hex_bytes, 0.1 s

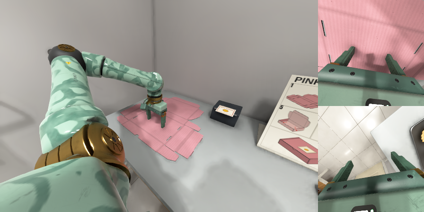R 537 275 -278, 0 100 0, -43 0 90, 110. L -17 352 440, 1 100 1, -74 0 68, 90. Base. Head 65 31. Camera 367, 0 51 86, 100 0 0

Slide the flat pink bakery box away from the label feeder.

80080080080080080000084D7EA8058008008002E9800800800800800
